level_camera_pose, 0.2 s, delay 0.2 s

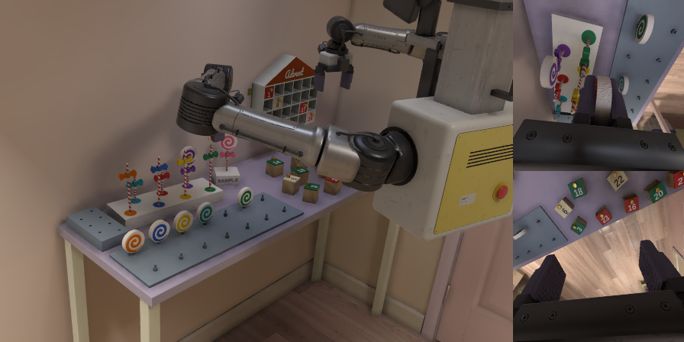R 269 416 1624, 0 100 0, 87 0 50, 94. L -78 543 1442, 1 100 1, 68 0 -73, 12. Base. Camera 764, 3 41 91, 100 -7 0
R567604656500600500587500550094 L481636611501600501568500427012 B500500500

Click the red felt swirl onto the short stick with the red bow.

L457633607500600500567500426009
